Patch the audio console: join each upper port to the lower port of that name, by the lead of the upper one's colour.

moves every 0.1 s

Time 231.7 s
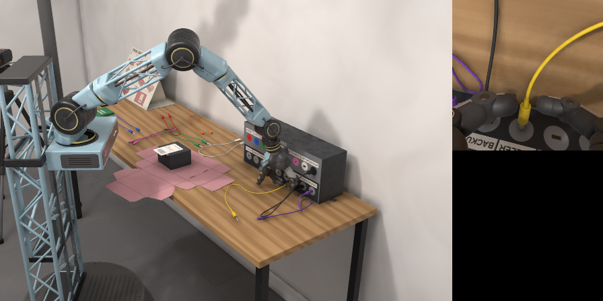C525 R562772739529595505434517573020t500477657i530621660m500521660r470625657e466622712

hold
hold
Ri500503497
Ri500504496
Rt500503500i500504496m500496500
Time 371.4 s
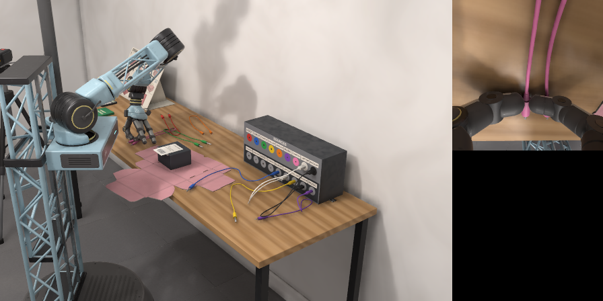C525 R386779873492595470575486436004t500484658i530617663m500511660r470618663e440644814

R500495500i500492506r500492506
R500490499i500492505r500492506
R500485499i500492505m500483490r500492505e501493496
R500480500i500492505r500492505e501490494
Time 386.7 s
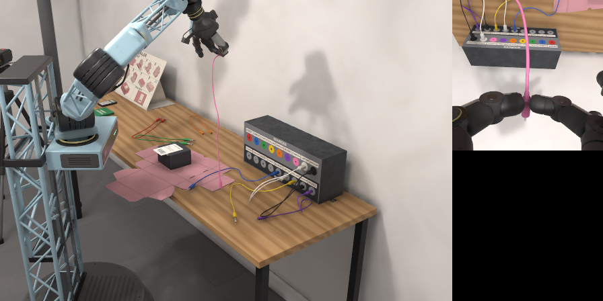C525 R497634745543584531441500581004t500484658i530595677m500512661r470595676e410620634

R513506470
R511505474e498514490
R509505478e499513491
R508504482
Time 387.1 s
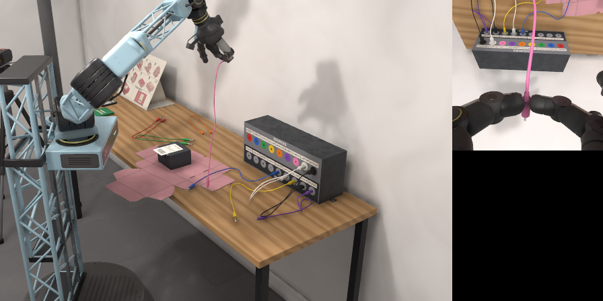C525 R502637734543585531441500581004t500484658i530595677m500512661r470595676e409626630

R506503485
R504501489
R503501492
R502500496
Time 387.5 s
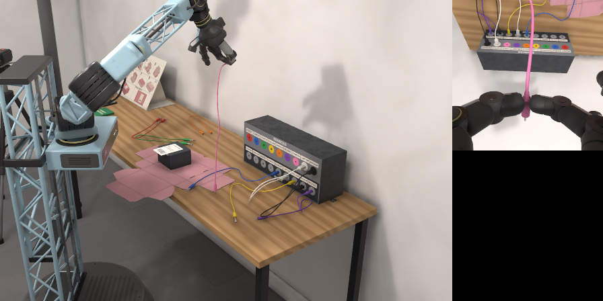C525 R504637730543585531442500581004t500484658i530595677m500512661r470595676e408628628

Rm500483490
R500500500
hold
hold
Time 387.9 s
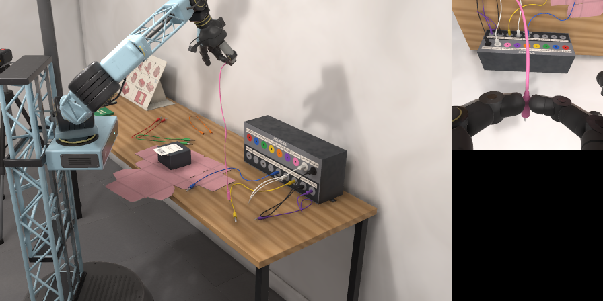C525 R504637730543585531442500581004t500484658i530595677m500512661r470595676e408628628

hold
R500503500
R500508501
R498515502
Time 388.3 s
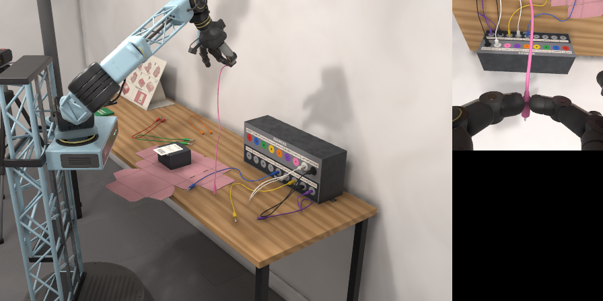C525 R504639730544585531442500581004t500484658i530595677m500512661r470595676e407628627

R496521504500499501500
R491528508e499512493
R487533512500500500500e498513493
R481537518e497511493
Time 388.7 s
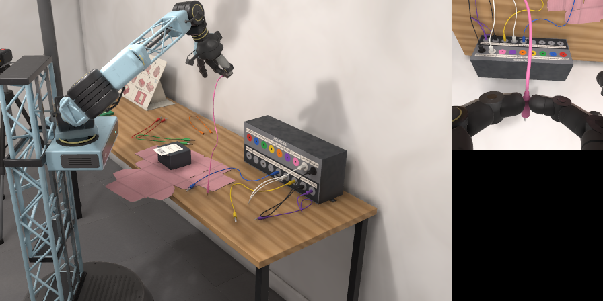C525 R500652734543585531441500581004t500484658i530595677m500512661r470595676e407632625

R476539522
R474541526
R473541529e502502500
R476540531500500501500e509500504
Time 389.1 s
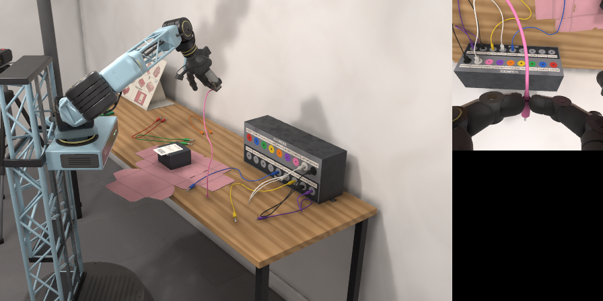C525 R489668745543585531441501581004t500484658i530595677m500512661r470595676e406634624

R481541532500500502500e515497509
R487541534499499503500e522492515
R492541537498499503500e530490521
R497541539498500503500e536489526
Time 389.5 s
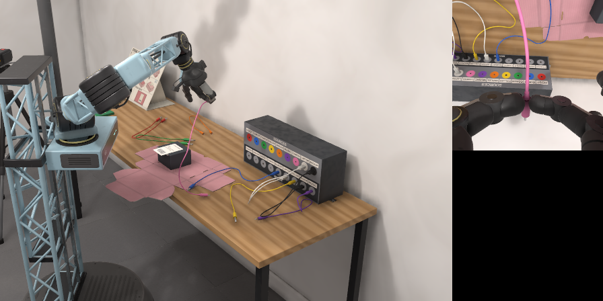C525 R484686759540587529441500581004t500484658i530595677m500512661r470595676e414630630

R500541539498500503500e540491530
R504541536498499503500e540495531
R509542532498499503500e540500530
R516543525499500502500e537507526
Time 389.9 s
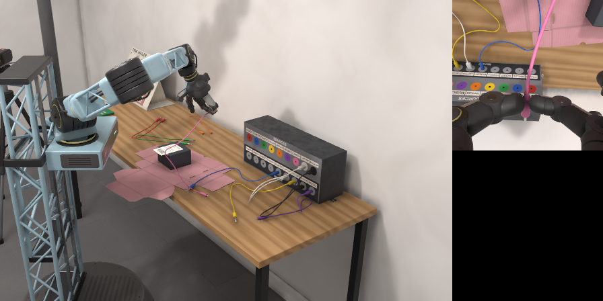C525 R486703774536589526441500581004t500484658i530595677m500512661r470595676e431628643

R522542519e534514521
R528543511500500501500e531522516
R532543506e527525511
R536544501e524528508
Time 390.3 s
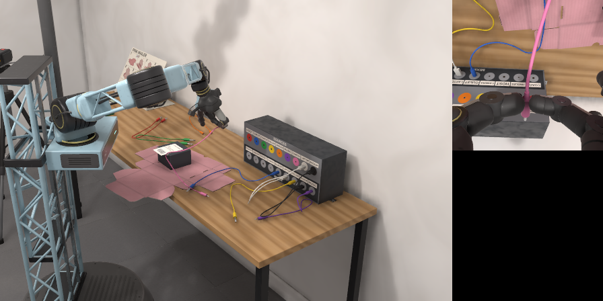C525 R498721778535590526441500581004t500484658i530595677m500512661r470595676e444635650

R538544498500500500500e522530506
R538543495499500501500e520531505
R538542491498499502500e517531504
R538540486498498502500e514530503
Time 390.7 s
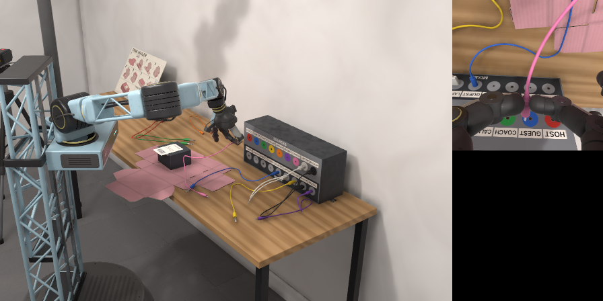C525 R513739776532591525440499580004t500484658i530595677m500512661r470595676e452647653

R538539483498498503500e512528502
R537538480497498504500e511527502
R534537480497498505500e511526504
R530535483497498505500e511523506
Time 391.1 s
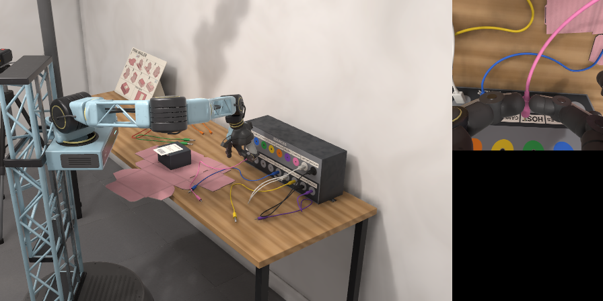C525 R525753770526594523438499578004t500484658i530595677m500512661r470595676e457659654

R525532488498499503500e511521508
R519526494498500502500e510518508
R513521498e508514507
R508514501e505508505
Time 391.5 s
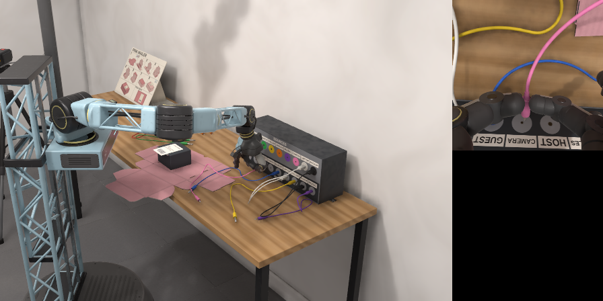C525 R534766767522595520437498578004t500484658i530595677m500512661r470595676e462667657

R504509501e503506503
hold
hold
hold
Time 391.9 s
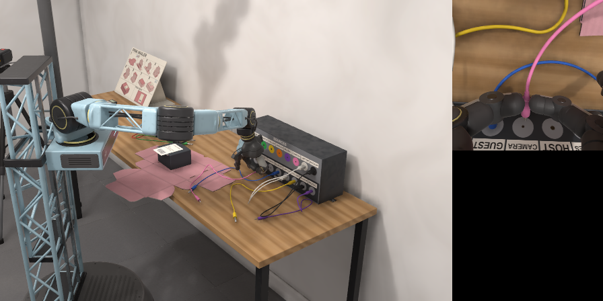C525 R535767767522595520437498578004t500484658i530595677m500512661r470595676e462668658

R504500503498499501500t500513491m500480487
R508500505497499502500t500516489m500475483
R512500509495499503500
R514500509494499504500t500517488m500474482
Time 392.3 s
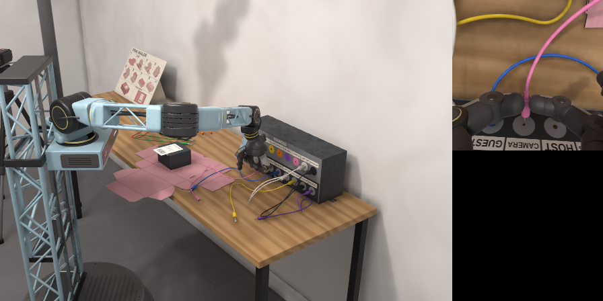C525 R538767769519597516436500577004t500484659i530595677m500511661r470595676e465667663

R512500509495499503500
R510502507496500502500
R506503504
R505504504e504505506
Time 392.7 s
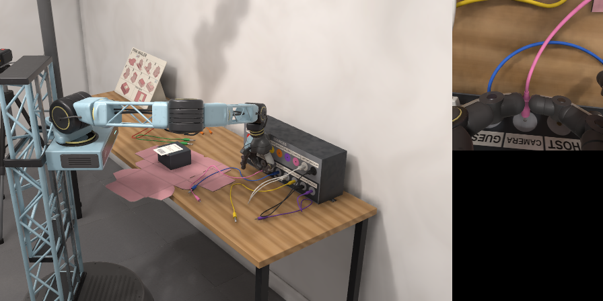C525 R542768771516598511436502577004t500484659i530595677m500511661r470595676e470667671

R504503503e503507503
R504501503
R504500503
R503500503
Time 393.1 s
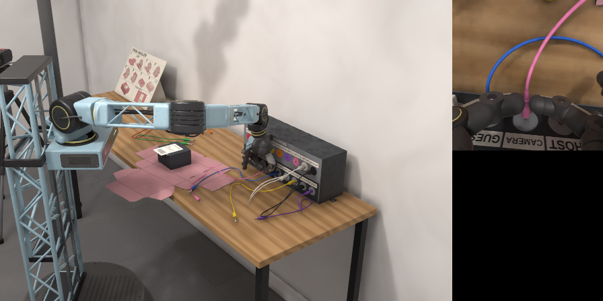C525 R543769772516598511436502577004t500484659i530595677m500511661r470595676e471669672

R503499502
R503499502
hold
R502500501
